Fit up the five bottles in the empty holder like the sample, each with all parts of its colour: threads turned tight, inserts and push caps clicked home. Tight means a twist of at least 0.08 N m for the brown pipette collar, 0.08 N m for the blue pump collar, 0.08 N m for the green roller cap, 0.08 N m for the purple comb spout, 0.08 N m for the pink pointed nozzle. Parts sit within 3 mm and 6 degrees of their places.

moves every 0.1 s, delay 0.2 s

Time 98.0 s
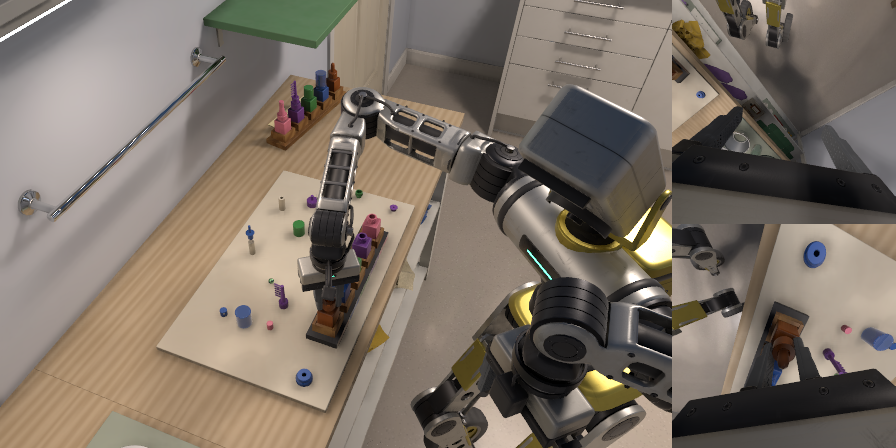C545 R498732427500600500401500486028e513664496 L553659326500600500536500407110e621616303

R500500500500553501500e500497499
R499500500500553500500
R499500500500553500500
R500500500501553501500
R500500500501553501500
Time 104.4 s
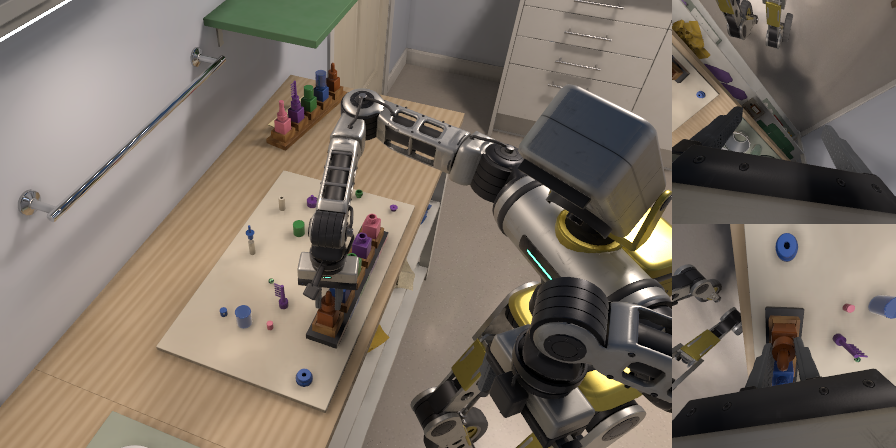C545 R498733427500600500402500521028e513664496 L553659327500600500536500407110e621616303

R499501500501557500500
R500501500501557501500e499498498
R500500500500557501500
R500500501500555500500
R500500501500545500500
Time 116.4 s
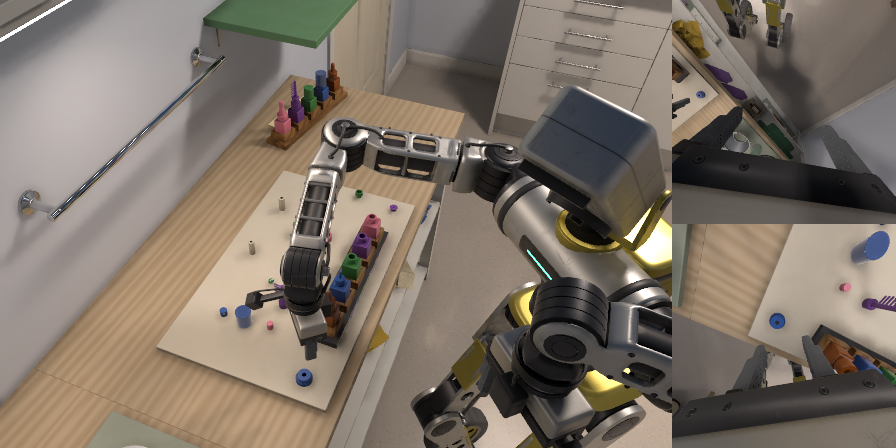C545 R488730399500600500462500593049e504664470 L553659326500600500536500407110e621616303

R498529498500479501500
R499519499500489501500
R500509500
R500503501
R500500501500500500500
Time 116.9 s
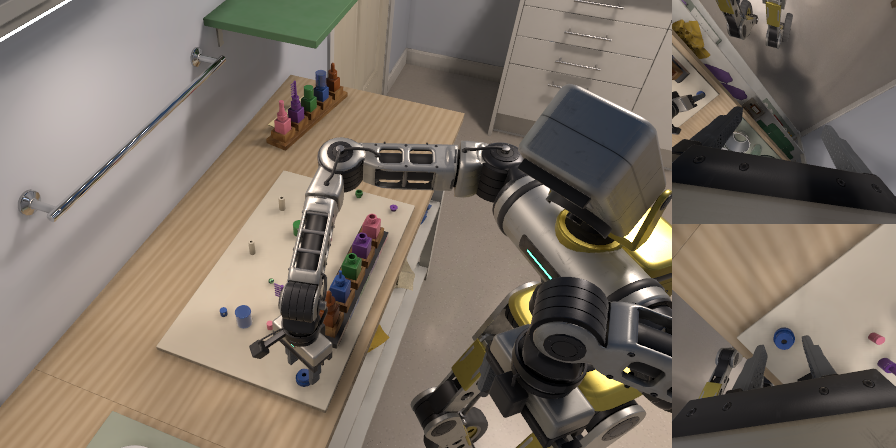C545 R486746397500600500429500570049e503672464 L553659327500600500536500407110e621616303

hold
hold
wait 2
R500508500
R500515500
R500516500
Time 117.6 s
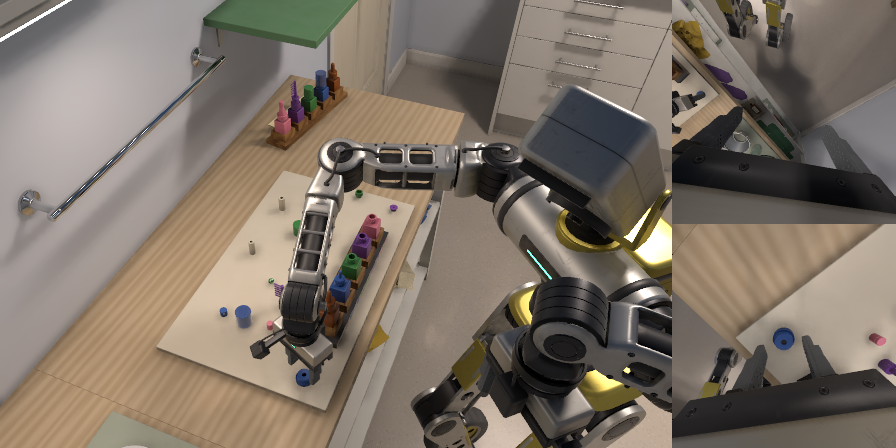C545 R486746397500600500429500570049e503672464 L553659327500600500536500407110e621616303

R500513500
R500508500
hold
hold
R500500499500500500472
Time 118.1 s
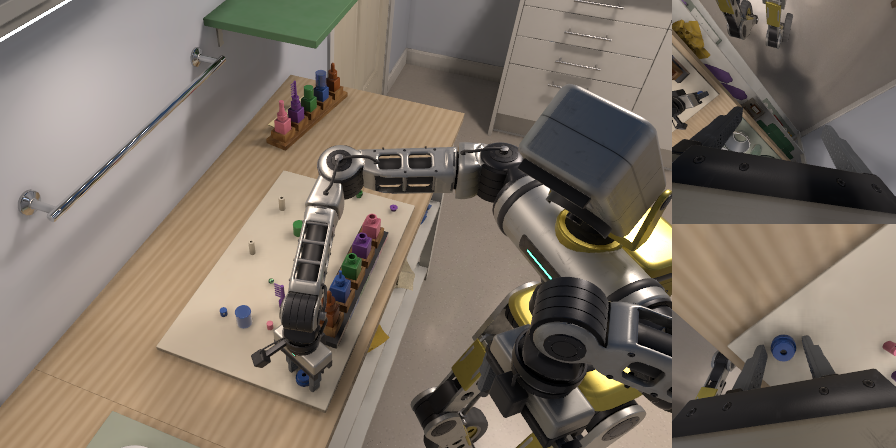C545 R486753397500600500429500570049e503675463 L553659327500600500536500407110e621616303

hold
hold
hold
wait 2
R500488501500492500500
R501475502500482500500
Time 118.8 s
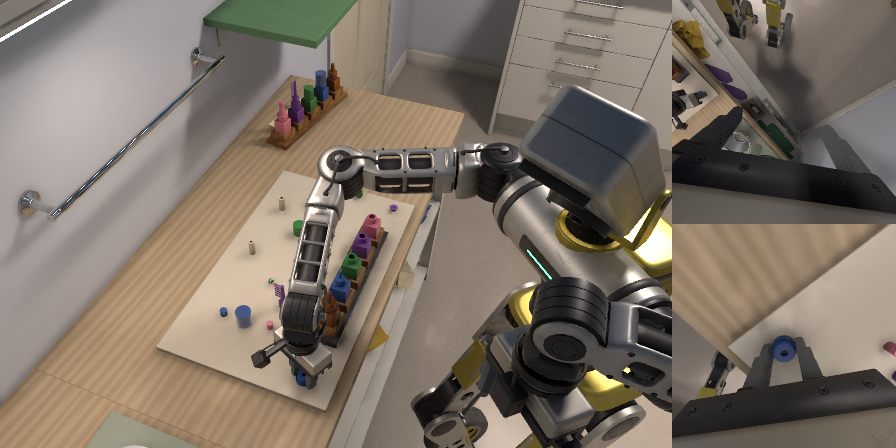C545 R486753397500600500429500570032e503676463 L553659327500600500536500407110e621616303

R502461504500473500500
R503451508500466499500
R506447516500462499500
R510449525500461499500
R514459536500462500500
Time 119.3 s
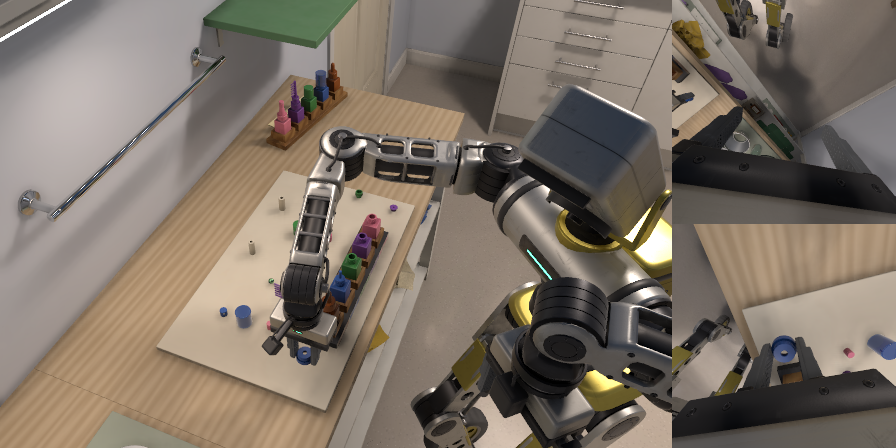C545 R487734400500600500405500530032e503668468 L553659326500600500536500407110e621616303

R518471546501462500500
R520484552501462499500e521495549
R521495555501462499500e527500552
R521503555501461499500
R520507550501464499500
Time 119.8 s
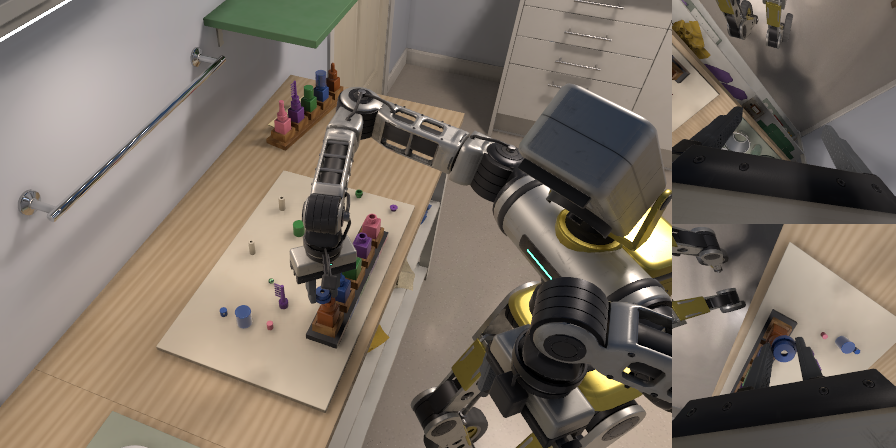C545 R496717423499600499409499458032e511660491 L553659327500600500536500407110e621616303

R514513535501475499500
R508517520500487499500
R503512509500495499500
hold
hold
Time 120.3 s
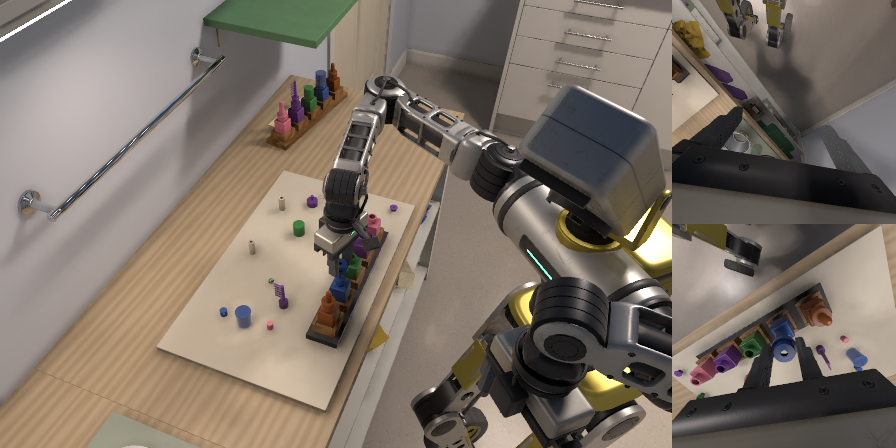C545 R504722442500600499439500421032e525665511 L553659327500600500536500407110e621616303

hold
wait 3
R500504500
R500509500
R501511500
R501511500
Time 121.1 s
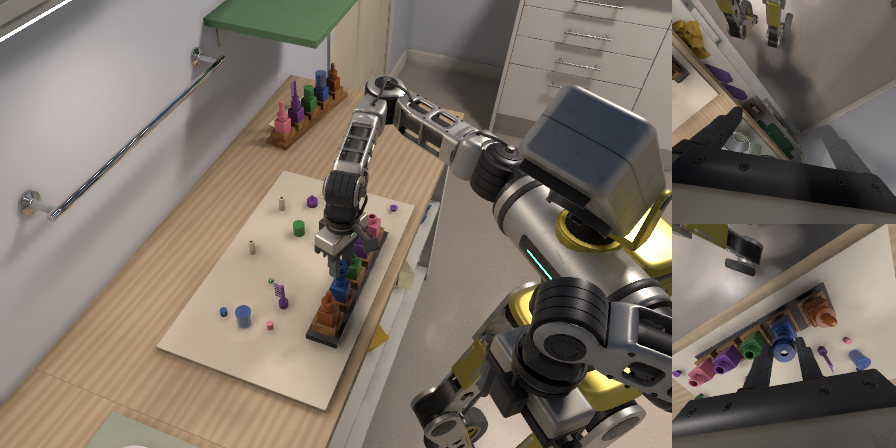C545 R504724443500600500439500421032e526665512 L553659327500600500536500407110e621616303

R500510500
R500510500
R500510500
R500509500
R500506500
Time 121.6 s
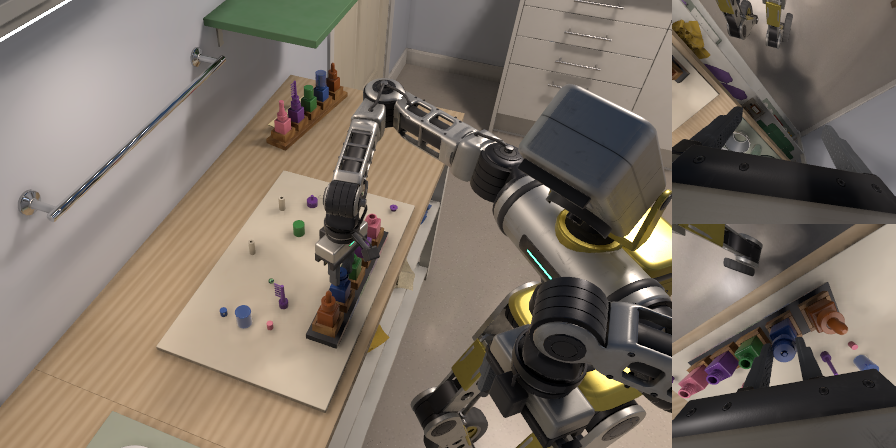C545 R504730443500600500439500421032e525667511 L553659327500600500536500407110e621616303

hold
hold
R500504500500512500500
R500504500501526500500
R500504500500541500500e499499498
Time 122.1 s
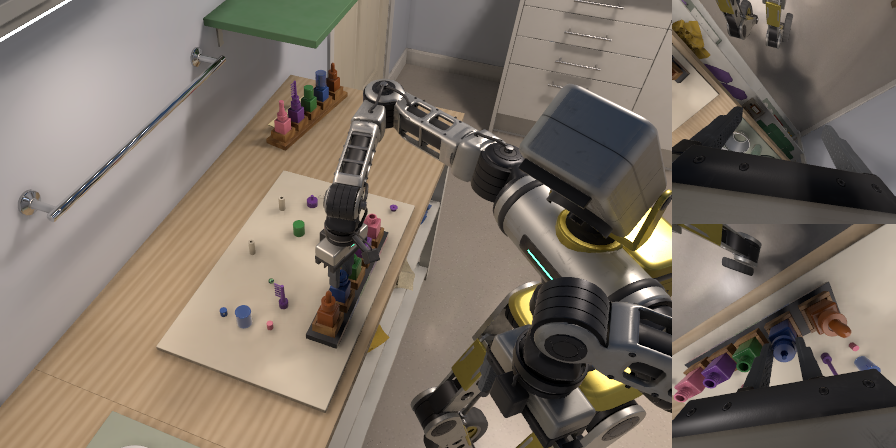C545 R504731443500600499437499422032e525668511 L553659326500600500536500407110e621616303

R500504501500553499500e500498500
R500504501500557499500
R500504500500558500500
R500504500500559500500
R500504500500558500500
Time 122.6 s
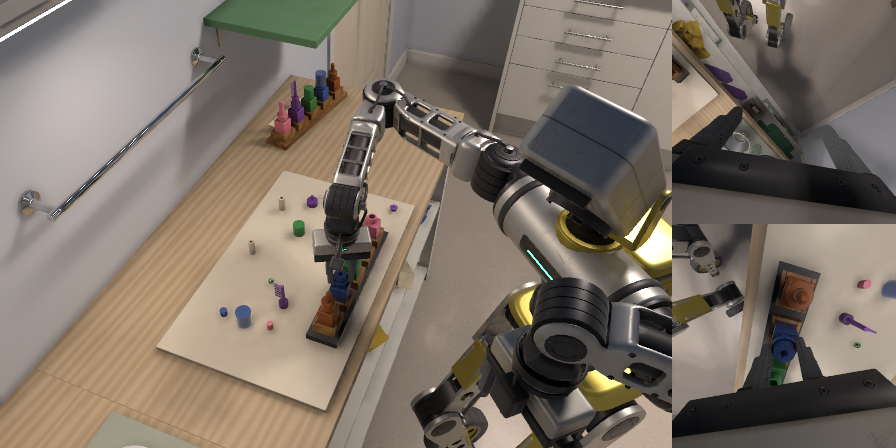C545 R504731443500600500400500500032e525667511 L553659326500600500536500407110e621616303

R500504501500558500500e500499499
R500504501500559500500e500498500
R500504500500559500500
R500504500500558500500
R500504500500558500500
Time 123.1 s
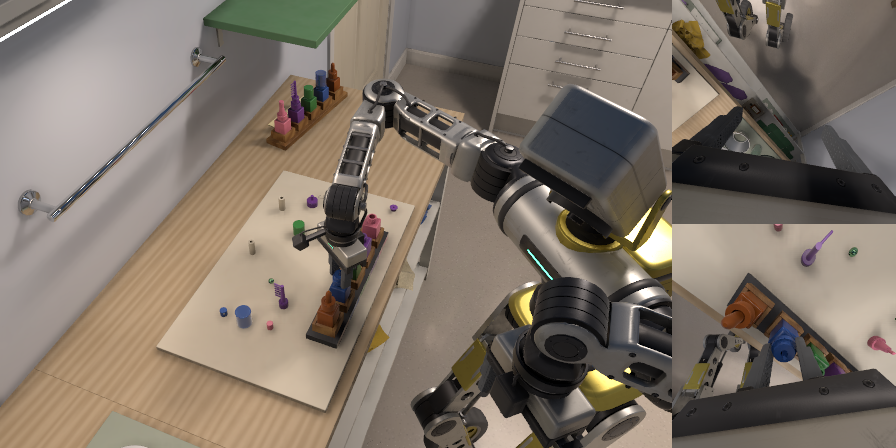C545 R504731443499600500456500590032e525667511 L553659326500600500536500407110e621616303

R500504501499559500500
R500504501499559500500e502500501
R500504500500558500500e500499501
R500504500500558500500e499500498
R500504500500556500500
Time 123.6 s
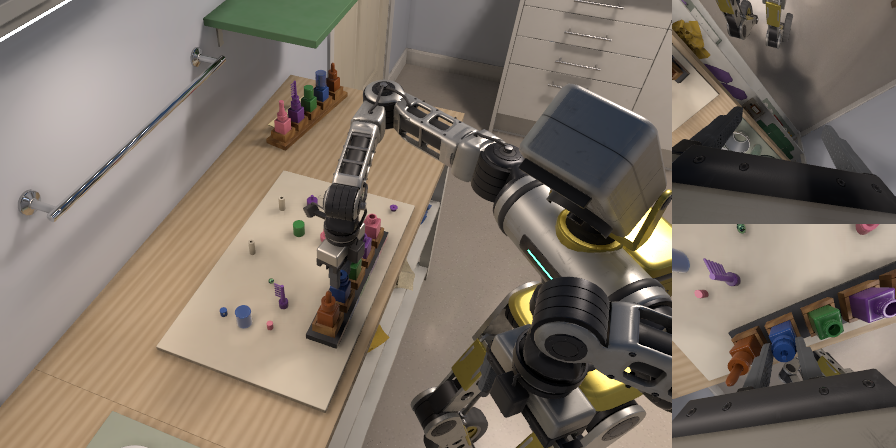C545 R504731443500600500560500580032e525668511 L553659327500600500536500407110e621616303

R500504500500546500500
R500504500500534500511
R500504500500519500500
hold
R500499500
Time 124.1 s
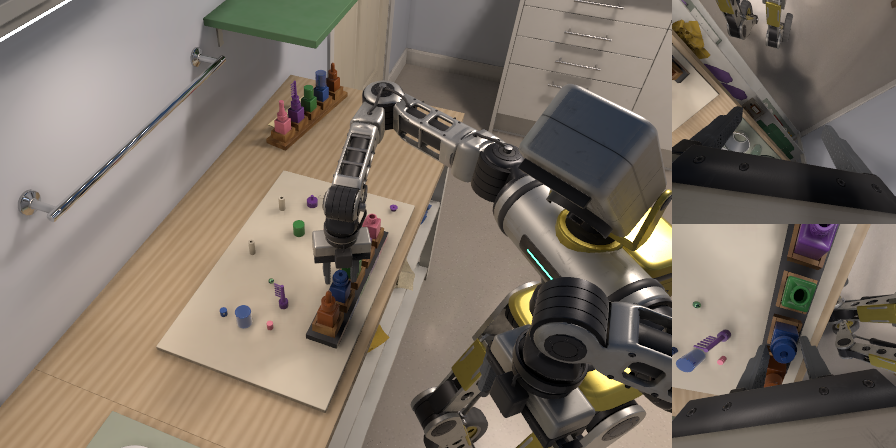C545 R504732443500600500600500509043e525668511 L553659327500600500536500407110e621616303

R500499500499498500500
R500500500500488500500
R500500499500475500500
R500500499500459500500
R500500500500448500500e501497500
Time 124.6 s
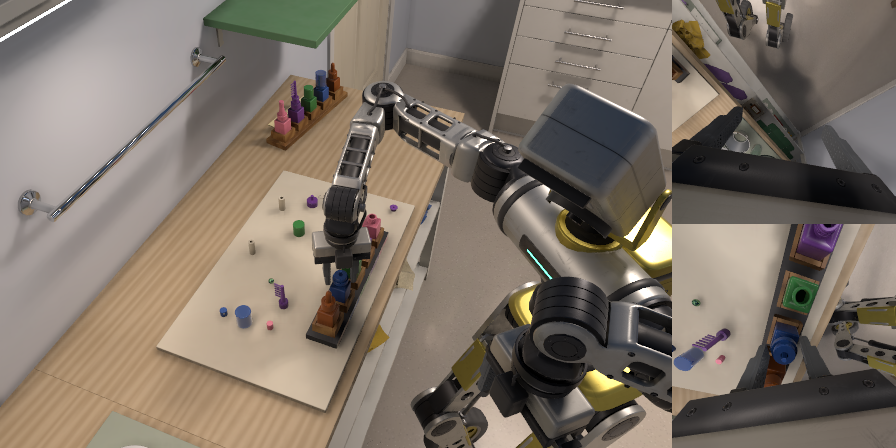C545 R504732443500600500598500520043e525669511 L553659327500600500536500407110e621616303

R500500500500443500500
R500500500500442500500
R500500500500442500500
R500500500500442499500e500497499
R500500500500443499500
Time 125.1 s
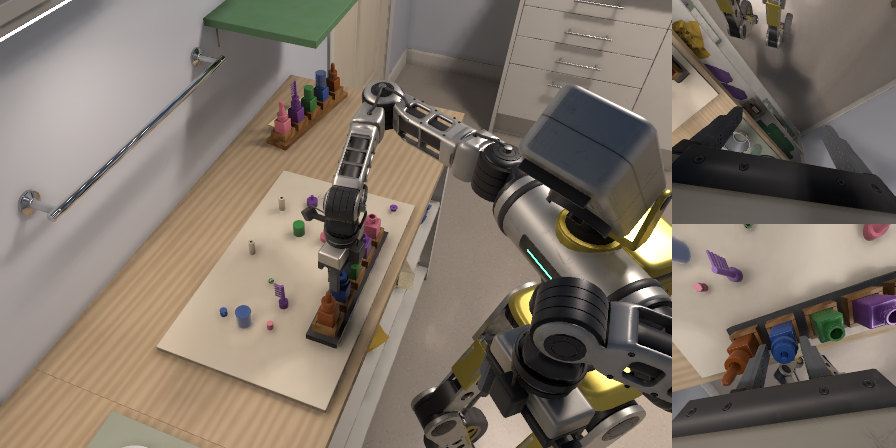C545 R504732443500600500535500594043e525668511 L553659327500600500536500407110e621616303

R500500500500443500500
R500500501500442500500
R500500500500442500500
R500500500500442500500e501498501
R500500500500442499500
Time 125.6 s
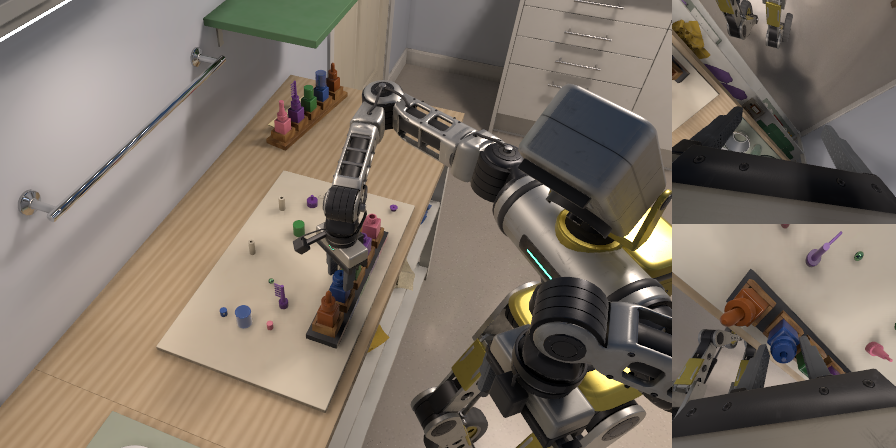C545 R504732443500600500432500573043e525668511 L553659327500600500536500407110e621616303

R500500500500443499500
R500501500500443500500
R500500500499442500500e501497499
R500500500500442499500
R500500500500442500500
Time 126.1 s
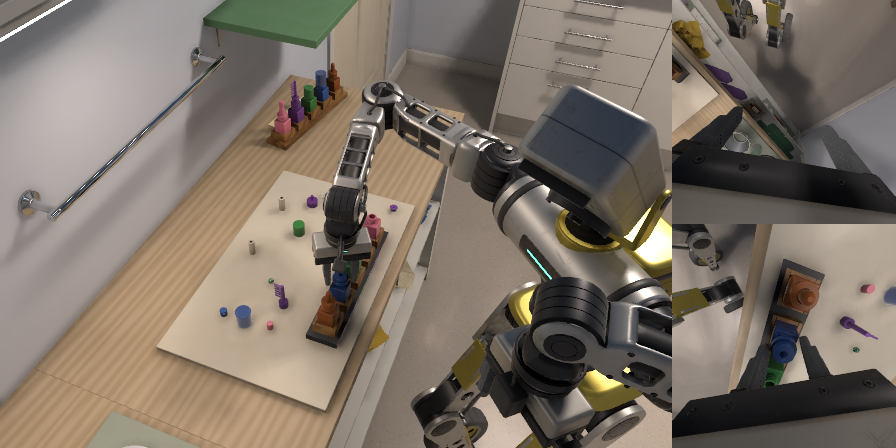C545 R504732443500600500404500472043e525668511 L553659327500600500536500407110e621616303

R500500500500442500500
R500500500500443500500
R500500500500443499500
R500500500500442499500e500497500
R500500500500444500500
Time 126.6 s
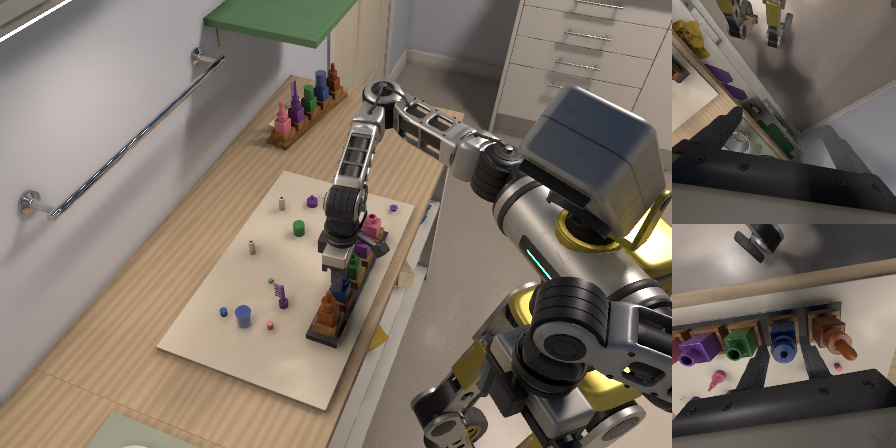C545 R504732443500600500482500402043e525668511 L553659327500600500536500407110e621616303

R500500500500454500500
R500500500500467500483
R500500500500483500500
hold
hold
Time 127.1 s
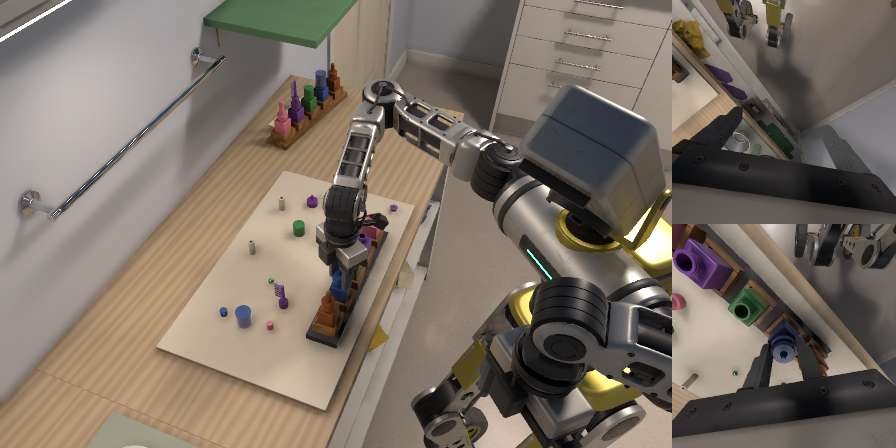C545 R504732443500600500561500421032e525668511 L553659327500600500536500407110e621616303

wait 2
R500500500500512500500
R500500500500526500500
R500500500500541500500
R500500500500552500500e500497499
R500500500500557500500
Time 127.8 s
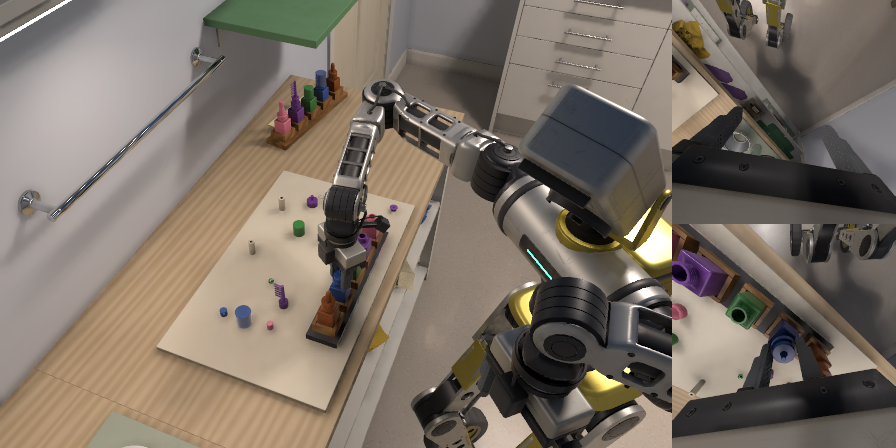C545 R504732443500600500546500411032e525668511 L553659327500600500536500407110e621616303

R500500500500558500500
R500501500500558500500
R500500500500558500500
R500500500500557500500e500498499
R500500500500557500500
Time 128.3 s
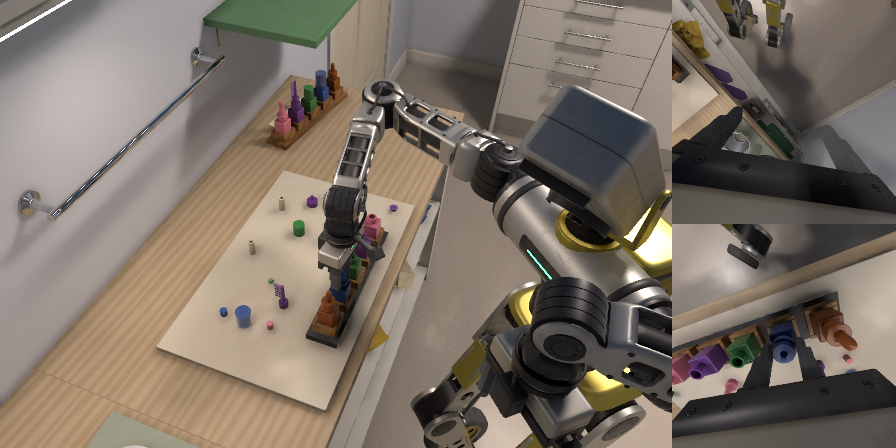C545 R504732443500600500445500416032e525668511 L553659327500600500536500407110e621616303

R500500500500558501500
R500500500500558501500
R500500500500558500500
R499500500500558500500e500497499
R499501500500558500500
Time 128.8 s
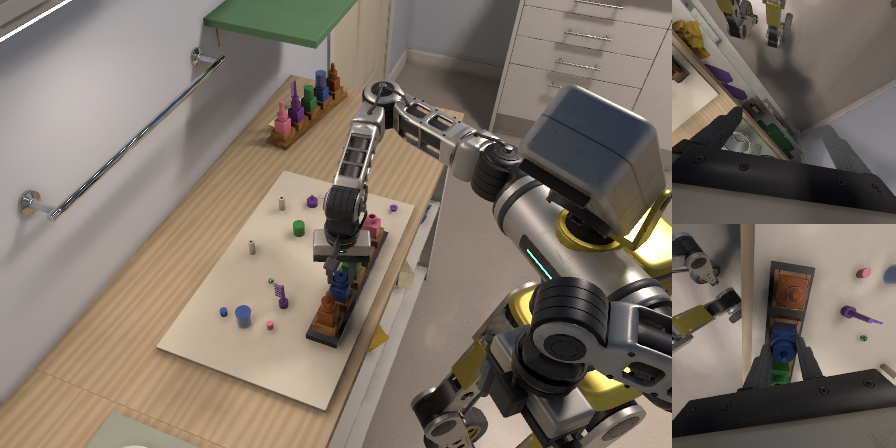C545 R504732443500600500401500512032e525668511 L553659327500600500536500407110e621616303

R500500500501558500500
R500500500501558501500
R500501500500558501500
R500501500500557500500
R499500500500557500500e500497499
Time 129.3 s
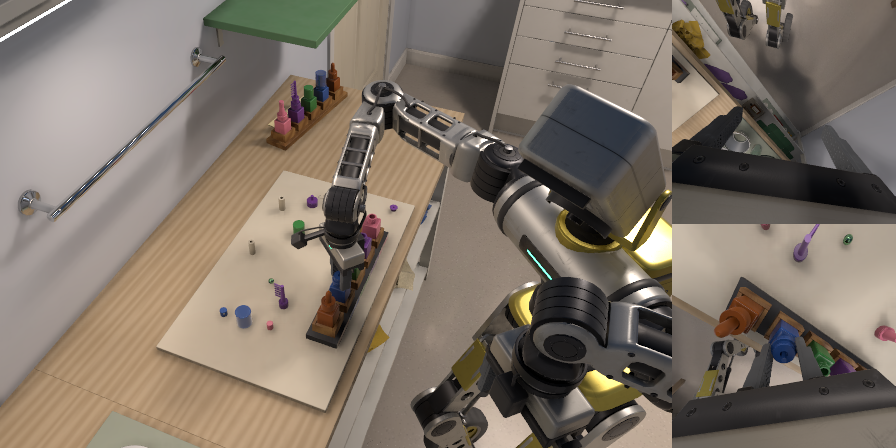C545 R504732443500600500466500594032e525668511 L553659327500600500536500407110e621616303

R500500500500558500500
R500500500500558501500
R500501501501558500500
R499500501500556500500
R500500500500545500500
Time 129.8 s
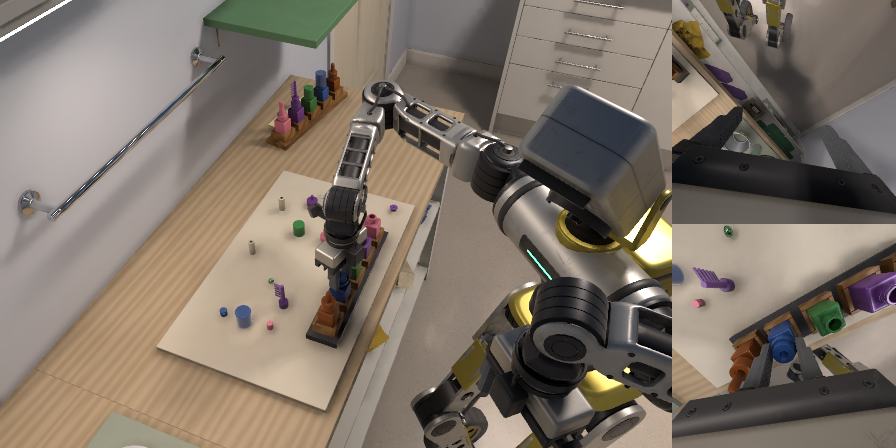C545 R504733443500600500569500572032e525668511 L553659327500600500536500407110e621616303

R500500500500533500511
R500500500500518500500
hold
hold
R500500500500498500500
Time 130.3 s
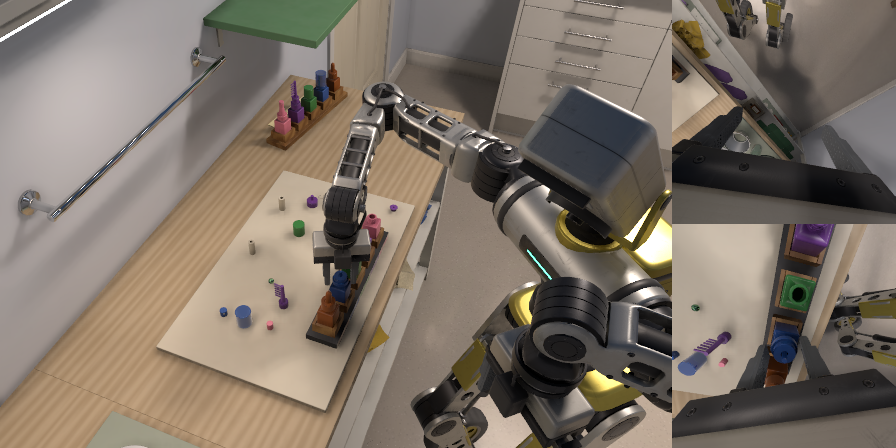C545 R504733443500600500600500507043e525669511 L553659327500600500536500407110e621616303

R500500500500487500500e500496498
R500500500500474500500
R500500500500460500500
R500501500500449500500
R500500500500444500500
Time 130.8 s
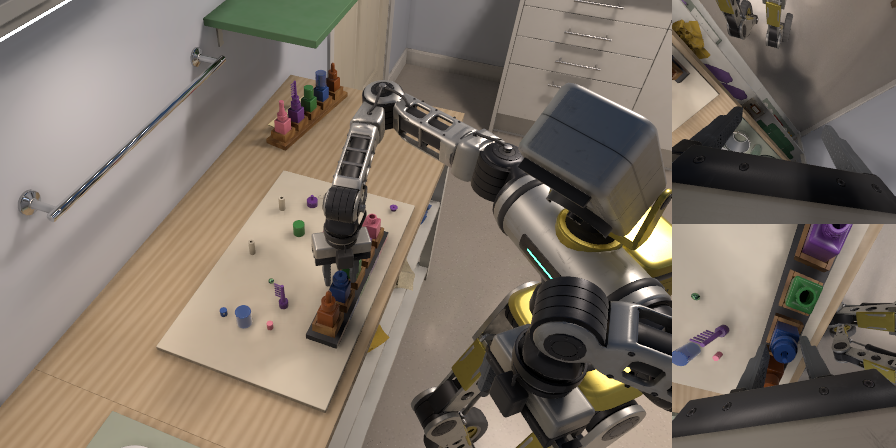C545 R504733443500600500596500526043e525668511 L553659327500600500536500407110e621615303

R500500500500442500500
R500500500500442500500e499497499 Le500501500
R500500500500442500500
R500499500500442500500
R500500500500443500500
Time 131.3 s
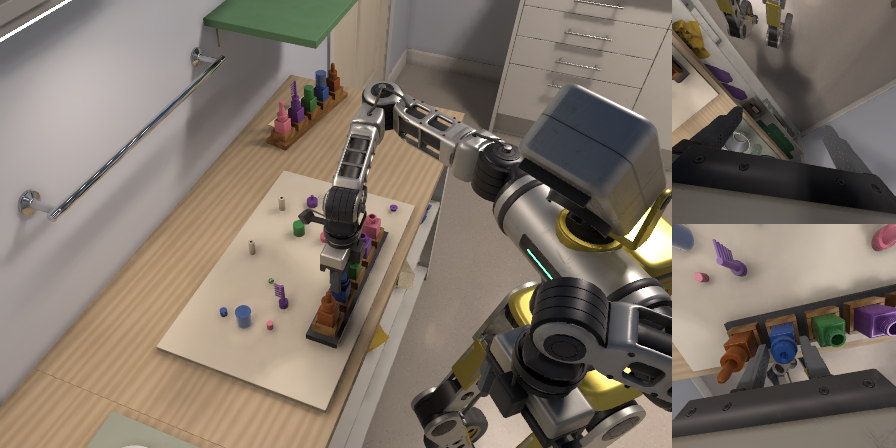C545 R504733443500600500525500597043e525668511 L553659327500600500536500407110e621616303

R500500500500443500500
R500500500500442500500e500498499
R500500500500442500500
R500500500500442500500
R500500500500442499500
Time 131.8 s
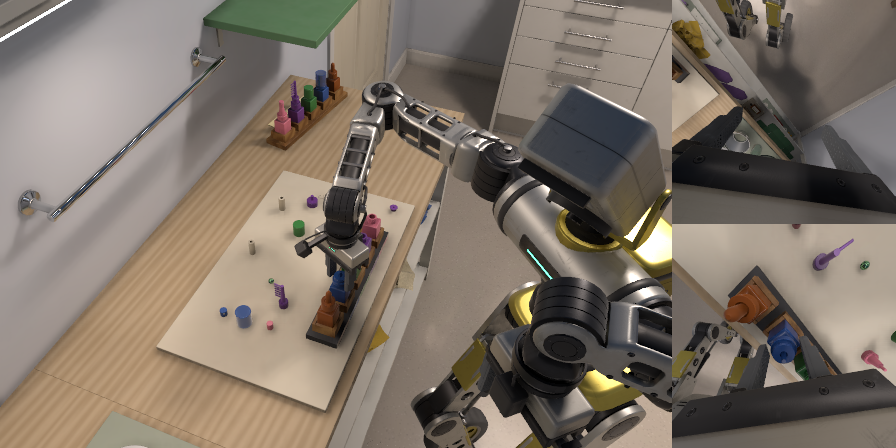C545 R504733443500600500425500566043e525668511 L553659327500600500536500407110e621615303

R500500500500443499500e500498499
R500500500500443500500
R500500500500442500500
R500500500500442500500
R500500500500443500500e500497500 Le500501500
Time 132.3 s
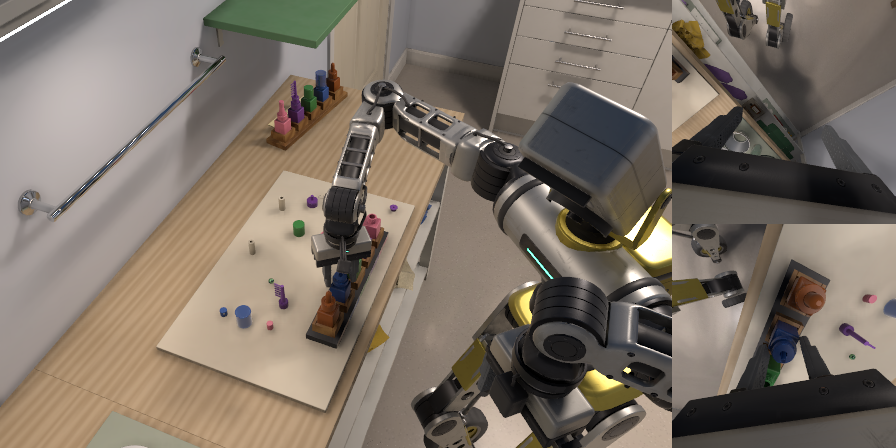C545 R504733443500600500407500462043e525668511 L553659327500600500536500407110e621615303

R500500500500443499500
R500500500500442499500
R500500500500442500500
R500500500500444500500
R500500500500455500500
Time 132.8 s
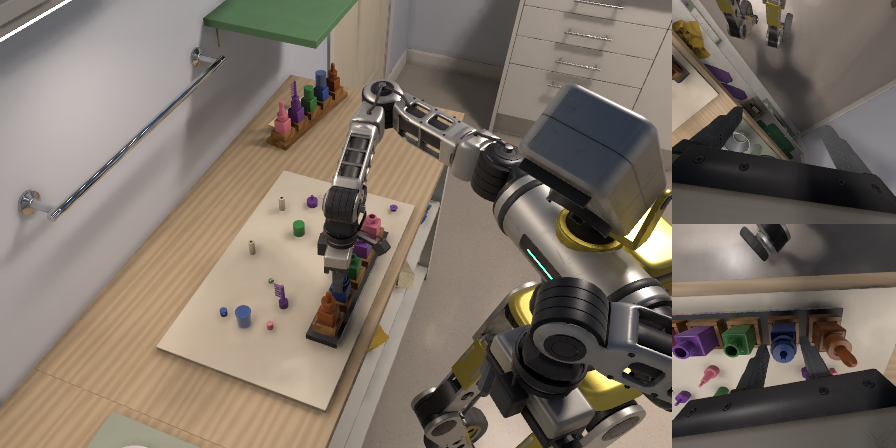C545 R504733443500600500493500400043e525668511 L553659326500600500536500407110e621616303

R500500500500468500483e500497499
R500500500500483500500
R500500500
R500500500500499500500
hold
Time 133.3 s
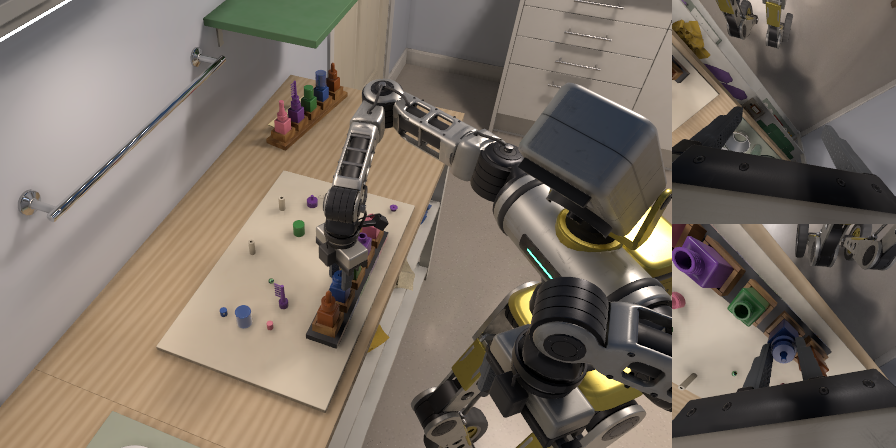C545 R504733443500600500561500421032e525667511 L553659327500600500536500407110e621616303

hold
R500500500500513500500
R500500500500527500500
R500500500500541500500
R500500500500552500500
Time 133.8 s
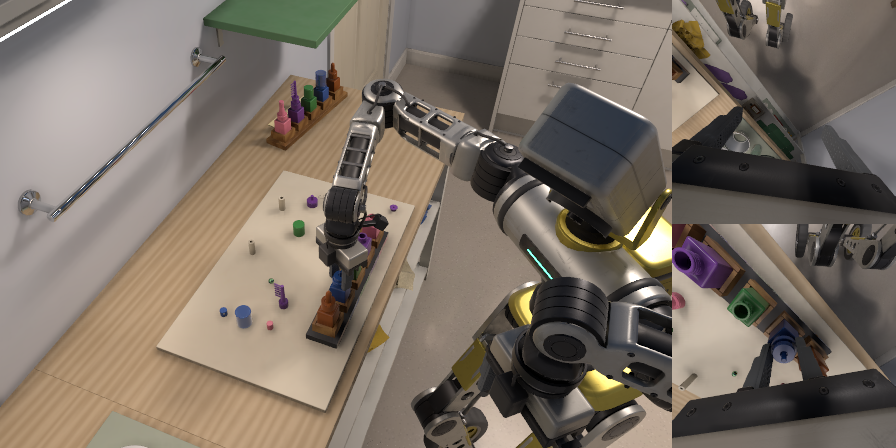C545 R504733443500600500555500417032e525667511 L553659327500600500536500407110e621616303

R500500500500556500500e500499499
R500500500500557500500
R500500500500558500500
R500501500500558501500
R500501500500558501500e501498500
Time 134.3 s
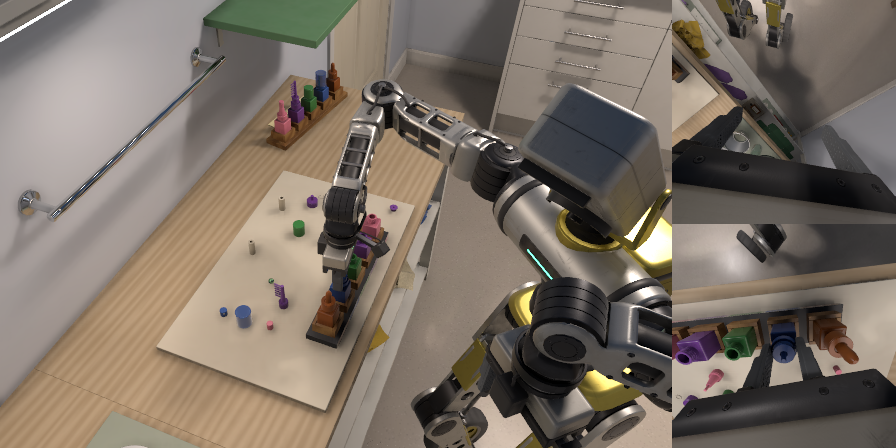C545 R504733443500600500464500407032e525668511 L553659326500600500536500407110e621616303

R500500500500558500500
R499500500500558500500
R499500500500557501500
R500500500500557501500
R500500500500558501500e500499499
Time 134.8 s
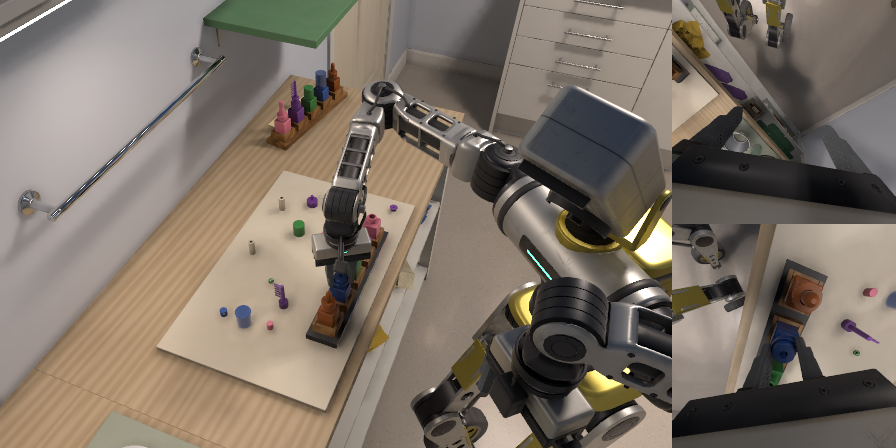C545 R504733443501600500400501491032e525668511 L553659327500600500536500407110e620616303

R499500500500558500500
R499500500500558500500
R500501501501558501500
R500501501501558501500e500499499
R500500500500557500500
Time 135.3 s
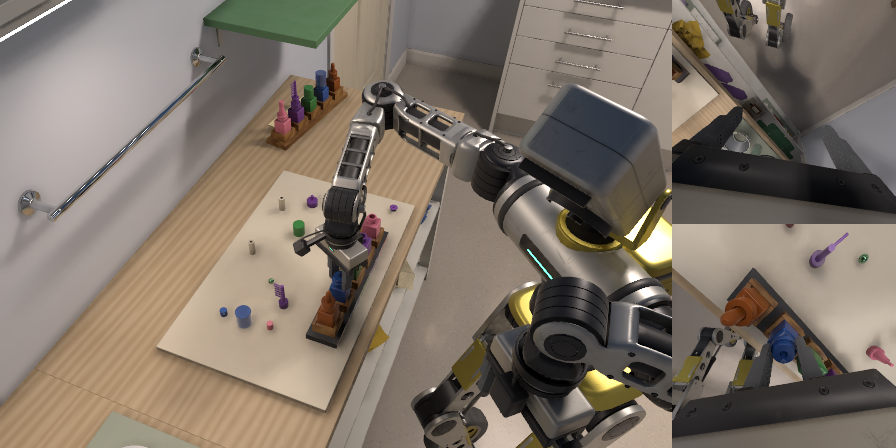C545 R504733443500600499447501585032e525669511 L553659327500600500536500407110e621616303

R500500500500557500500
R500501500501558500500
R500501500501558500500e499499499 Le500501500
R500500501500558500500
R500500501500556500500
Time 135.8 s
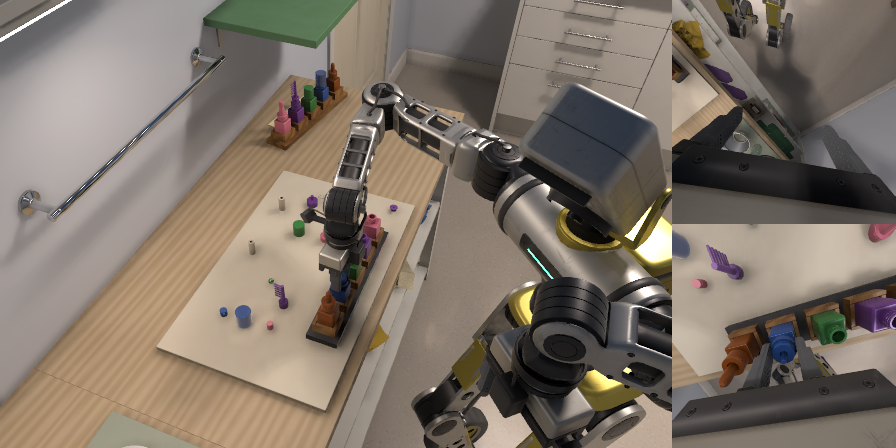C545 R504733443500600500552500585032e525669511 L553659327500600500536500407110e620615302

R500500500500545500500
R500501500501532500511
R500500500500517500500
R500500500500506500500
hold
